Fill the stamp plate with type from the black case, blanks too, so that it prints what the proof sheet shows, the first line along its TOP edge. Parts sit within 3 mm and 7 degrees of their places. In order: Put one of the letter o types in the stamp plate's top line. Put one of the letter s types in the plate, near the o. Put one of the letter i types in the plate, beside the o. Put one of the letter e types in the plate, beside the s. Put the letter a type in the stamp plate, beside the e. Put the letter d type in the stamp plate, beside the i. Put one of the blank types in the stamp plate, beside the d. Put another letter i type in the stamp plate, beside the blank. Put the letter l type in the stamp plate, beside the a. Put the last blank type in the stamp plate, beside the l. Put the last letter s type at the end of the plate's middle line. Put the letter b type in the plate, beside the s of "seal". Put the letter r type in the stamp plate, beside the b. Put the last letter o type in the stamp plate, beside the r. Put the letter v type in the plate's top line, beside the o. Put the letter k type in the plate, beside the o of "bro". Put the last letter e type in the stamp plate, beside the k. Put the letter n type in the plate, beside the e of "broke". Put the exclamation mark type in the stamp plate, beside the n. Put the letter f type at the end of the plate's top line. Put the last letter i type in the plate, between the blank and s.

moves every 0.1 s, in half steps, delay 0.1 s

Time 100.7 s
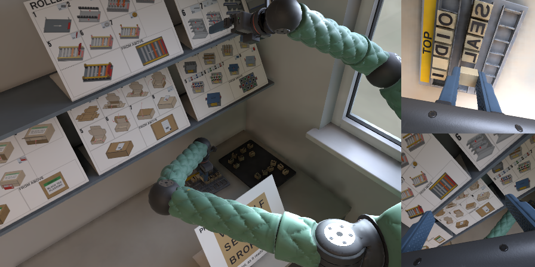C543 R513627496438551560578546542110e646668500 L486847545500600500555500417025e462738432

hold
L502496497
hold
hold
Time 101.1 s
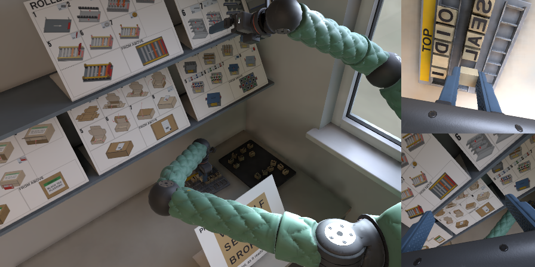C543 R513627496438551560578546542110e646668500 L485847545500600500556500417025e462739431

hold
hold
L504494498
L504494498
hold
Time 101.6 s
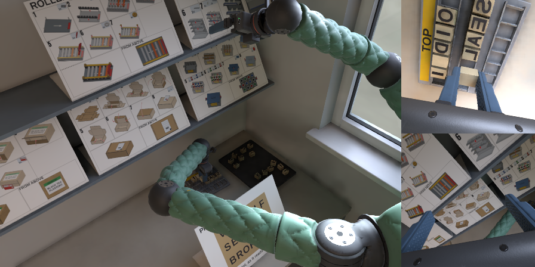C543 R513627496438551560578546542110e646668500 L485847545500600500556500417025e462739431

hold
L503508500500502500500
L503522502
L503528502
